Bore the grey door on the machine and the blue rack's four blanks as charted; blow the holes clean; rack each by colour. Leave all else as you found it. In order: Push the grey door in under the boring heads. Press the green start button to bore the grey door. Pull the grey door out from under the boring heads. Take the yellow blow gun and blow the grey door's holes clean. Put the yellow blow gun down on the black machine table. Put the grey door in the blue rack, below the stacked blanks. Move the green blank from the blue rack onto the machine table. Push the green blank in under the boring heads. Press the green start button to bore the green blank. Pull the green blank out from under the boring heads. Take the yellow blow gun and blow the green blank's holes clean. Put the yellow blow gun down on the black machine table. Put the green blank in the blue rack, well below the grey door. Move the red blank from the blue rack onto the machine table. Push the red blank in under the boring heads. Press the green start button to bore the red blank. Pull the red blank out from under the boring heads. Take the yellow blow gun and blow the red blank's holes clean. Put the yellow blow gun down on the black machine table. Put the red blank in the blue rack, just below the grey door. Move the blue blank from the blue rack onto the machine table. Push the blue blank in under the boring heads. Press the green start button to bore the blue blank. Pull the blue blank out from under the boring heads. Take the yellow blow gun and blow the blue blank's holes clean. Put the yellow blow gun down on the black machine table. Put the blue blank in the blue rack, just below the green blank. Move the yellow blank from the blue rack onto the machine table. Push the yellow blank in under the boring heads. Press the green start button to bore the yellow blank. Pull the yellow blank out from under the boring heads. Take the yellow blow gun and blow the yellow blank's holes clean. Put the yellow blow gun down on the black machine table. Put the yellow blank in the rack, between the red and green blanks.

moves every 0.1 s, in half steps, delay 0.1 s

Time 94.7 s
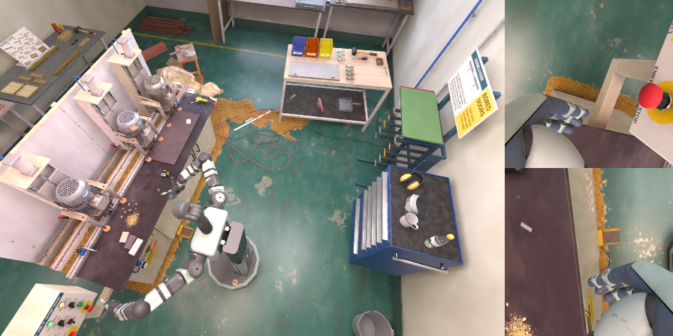C560 R329907422408529472523595523081t513489603i518588605m503590605r489590602e415832460 L270904248415521548494405531081t513511603i518410604m503410605r489410602e363824240

R541512481518466473500 L557514525470548479500
R539512481518466473500 L555516527470548479500
R541514481518466475500 L556516529470550477500
R541514481518466475500 L556516529470550477500
R539514481518466475500 L556514529470548479500
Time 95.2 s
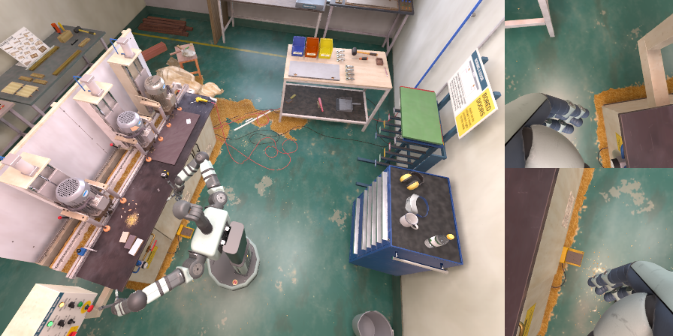C560 R341911416431556453534581547081t513489603i518588605m503590605r489590602e411825456 L286910256451552569497419559081t513511603i518410604m503410605r489410602e361814248

R541514479518466473500 L556514529470550479500e471478570
R541514479518466475500 L554516529472550478500
R539514477518466475500 L554518531470550477500
R537514477516468475500 L554516529470546479500
R537512479516470475500e457492463 L550514530474542480500
